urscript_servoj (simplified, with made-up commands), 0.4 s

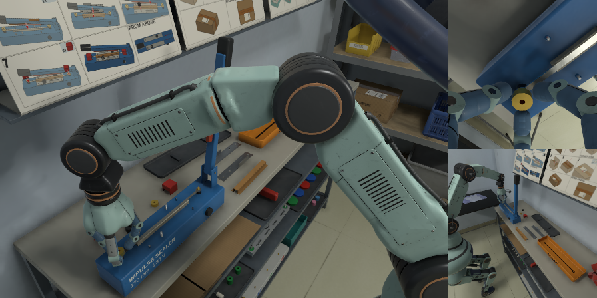R joints -28 25 80 -6 65 -168, 477 255 931, -1 0 -100, -95 -31 1, 25, tips 0 -21 146, 18 10 146, -18 10 147. Torso joints 165. Base. Camera 51 498 1489, 47 -68 -57, -82 -58 1
servoj([-0.4954, 0.4436, 1.3946, -0.1021, 1.1427, -2.9265])
rq_move(210)
set_thumb([0.000, -0.021, 0.146])
set_index([0.018, 0.010, 0.146])
set_middle([-0.018, 0.010, 0.147])
set_torso([0.165])
set_base([0.000, 0.000, 0.0000])

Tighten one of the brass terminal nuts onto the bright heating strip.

servoj([-0.4953, 0.4436, 1.3955, -0.1022, 1.1413, -2.9278])
rq_move(226)
set_thumb([0.000, -0.017, 0.147])
set_index([0.015, 0.008, 0.147])
set_middle([-0.013, 0.007, 0.147])
